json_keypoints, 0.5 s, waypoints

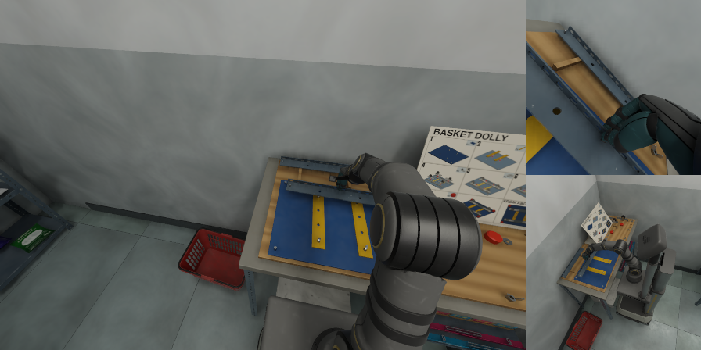R 550 -10 949, -3 0 -100, 100 1 -3, 0, tips 14 34 103, 20 43 105, 5 42 104. Base. Head 11 45. Camera 20 175 1496, 69 14 -71, 19 -98 0
{"arm": {"points": [553.9, -10.3, 1068.5, 540.2, -10.5, 948.9, 560.2, -10.4, 948.3], "thumb": [13.7, 34.3, 103.4], "index": [19.7, 42.7, 104.8], "middle": [5.3, 42.3, 104.4]}, "base": [0.0, 0.0, 0.000], "head": [0.195, 0.785]}

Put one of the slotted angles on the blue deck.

{"arm": {"points": [558.3, -10.5, 1063.1, 541.1, -10.5, 943.9, 561.3, -9.6, 942.7], "thumb": [22.1, 77.8, 65.1], "index": [13.3, 18.5, 88.6], "middle": [2.1, 19.0, 86.5]}, "base": [0.0, 0.1, 0.000]}
